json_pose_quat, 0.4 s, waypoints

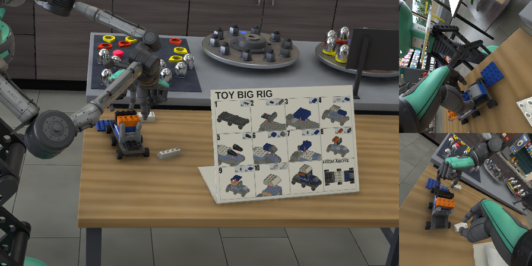R 474 27 155, 1 0 -100, 31 95 0, 4, tips 15 33 124, 15 61 125, 6 44 74, -10 40 66, -22 38 59. L 410 204 89, 8 -40 -91, 98 20 -1, 27, tips 14 -18 125, 15 -76 126, 6 -44 74, -10 -40 66, -22 -39 59. Base. Camera 350 -1650 969, 15 88 -46, 99 -12 8
{"right": {"position": [0.474, 0.027, 0.155], "rotation": [0.004, 0.154, 0.988, -0.001], "gripper": 0.004, "thumb": [0.015, 0.033, 0.124], "index": [0.015, 0.061, 0.125], "middle": [0.006, 0.044, 0.074], "ring": [-0.010, 0.040, 0.066], "little": [-0.022, 0.038, 0.059]}, "left": {"position": [0.410, 0.204, 0.089], "rotation": [0.160, 0.618, 0.758, -0.134], "gripper": 0.027, "thumb": [0.014, -0.018, 0.125], "index": [0.015, -0.076, 0.126], "middle": [0.006, -0.044, 0.074], "ring": [-0.010, -0.040, 0.066], "little": [-0.022, -0.039, 0.059]}, "base": [0.000, 0.000, 0.000]}

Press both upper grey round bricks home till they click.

{"right": {"index": [0.015, 0.061, 0.126], "middle": [0.006, 0.043, 0.074], "ring": [-0.010, 0.040, 0.065], "little": [-0.021, 0.039, 0.059]}, "left": {"position": [0.413, 0.196, 0.070], "thumb": [0.015, -0.018, 0.125], "middle": [0.006, -0.044, 0.075], "little": [-0.021, -0.039, 0.059]}}
